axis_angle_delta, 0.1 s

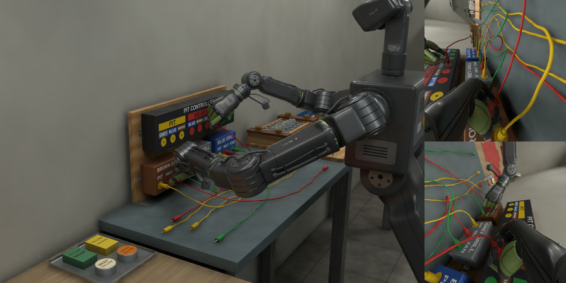R 643 -52 198, 59 3 -80, -4 100 1, 3, tips 18 34 106, 19 58 108, 7 45 63, -10 43 56, -22 42 51. L 647 182 61, 72 -1 -70, 1 100 0, 3, tips 18 -34 106, 18 -58 108, 7 -45 63, -11 -43 56, -22 -42 51. Base. Camera -276 1438 653, 50 -82 -28, -85 -52 0

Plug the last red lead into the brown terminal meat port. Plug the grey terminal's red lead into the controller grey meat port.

right position: 0.3 0.0 0.1; rotation: 0.25 -0.86 -0.44 0.1; gripper: 0.0; thumb: 0.2 2.2 -1.3; index: 0.4 -2.1 -1.4; middle: 0.0 0.0 0.0; ring: 0.0 0.0 0.0; little: 0.0 0.0 0.0
left position: 0.4 0.1 0.1; rotation: -0.30 -0.46 0.83 0.1; gripper: 0.0; thumb: 0.2 -2.2 -1.3; index: 0.4 2.1 -1.6; middle: 0.0 0.0 0.0; ring: 0.0 0.0 0.1; little: 0.0 0.0 0.0
base: 0.0 0.0 0.0
